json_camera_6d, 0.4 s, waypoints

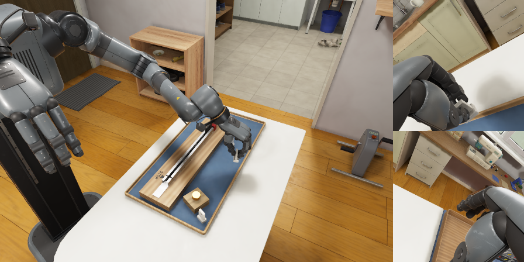R -245 11 454, 0 76 65, 76 42 -49, 96, tips 17 -13 122, 29 106 123, 6 107 125, -18 107 121. L 137 73 907, 6 77 64, -96 -12 24, 3, tips 17 -36 123, 24 -56 124, 6 -54 125, -13 -42 59. Base. Camera 1541, 0 -76 -65
{"right": {"position": [-0.245, 0.011, 0.454], "rotation": [0.649, -0.496, 0.577, 0.761, 0.425, -0.491], "gripper": 0.096, "thumb": [0.017, -0.013, 0.122], "index": [0.029, 0.106, 0.123], "middle": [0.006, 0.107, 0.125], "ring": [-0.018, 0.107, 0.121]}, "left": {"position": [0.137, 0.073, 0.907], "rotation": [-0.264, 0.631, -0.729, -0.963, -0.123, 0.242], "gripper": 0.003, "thumb": [0.017, -0.036, 0.123], "index": [0.024, -0.056, 0.124], "middle": [0.006, -0.054, 0.125], "ring": [-0.013, -0.042, 0.059]}, "base": [0.000, 0.000, 0.000]}

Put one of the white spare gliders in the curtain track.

{"right": {"position": [-0.245, 0.011, 0.454], "rotation": [0.649, -0.496, 0.577, 0.761, 0.424, -0.491], "gripper": 0.096, "thumb": [0.017, -0.013, 0.122], "index": [0.029, 0.106, 0.124], "middle": [0.006, 0.107, 0.125], "ring": [-0.018, 0.107, 0.121]}, "left": {"position": [-0.007, 0.098, 0.847], "rotation": [-0.466, 0.580, -0.668, -0.883, -0.252, 0.397], "gripper": 0.000, "thumb": [0.018, -0.042, 0.122], "index": [0.024, -0.053, 0.124], "middle": [0.006, -0.050, 0.123], "ring": [-0.013, -0.041, 0.059]}, "base": [0.000, 0.000, 0.000]}
